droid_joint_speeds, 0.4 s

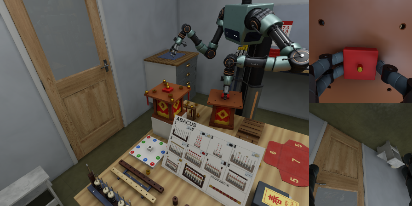R joints 16 0 126 0 -107 -90, 541 -238 378, 56 0 -83, 0 100 0, 126, tips 0 -75 146, 12 74 147, -12 74 147. L joints -28 56 135 47 -90 -82, 282 336 219, 0 -1 -100, 47 88 -1, 44, tips 0 30 145, 12 -31 147, -12 -31 147. Torso joints 935. Base. Camera 792 1291 795, -3 -86 -52, -99 9 -8

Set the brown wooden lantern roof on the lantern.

[0.00, 0.00, 0.00, 0.00, 0.00, 0.00, 0.00, 0.000, 0.000, 0.000, 0.000, 0.000, 0.000, 0.000, 0.000, 0.000, 0.02, -0.18, -0.05, -0.12, -0.06, -0.12, 0.77, 0.000, 0.000, 0.000, 0.000, 0.000, 0.000, 0.000, 0.000, 0.000, 0.000, 0.000, 0.000, 0.000]
